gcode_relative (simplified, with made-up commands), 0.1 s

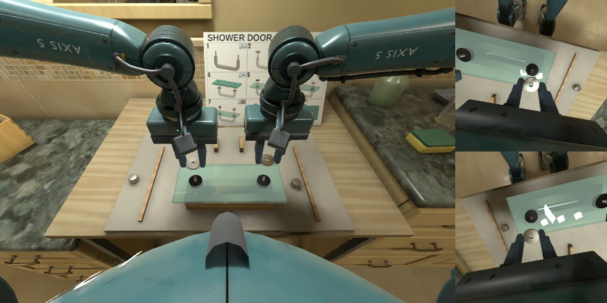R 370 -88 142, 0 -1 -100, -1 100 -1, 31. L 358 73 145, 0 0 -100, 0 100 0, 30. Base. Head 0 48. Camera 108 0 450, 67 0 -74, 0 -100 0

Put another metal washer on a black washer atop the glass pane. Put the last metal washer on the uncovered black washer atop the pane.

T1 G91 G1 X-2.1 Y1.3 Z0.4 A0.0 B0.0 C0.0 S24.8
T2 G91 G1 X0.0 Y0.0 Z0.0 A0.0 B0.0 C0.0 S24.3
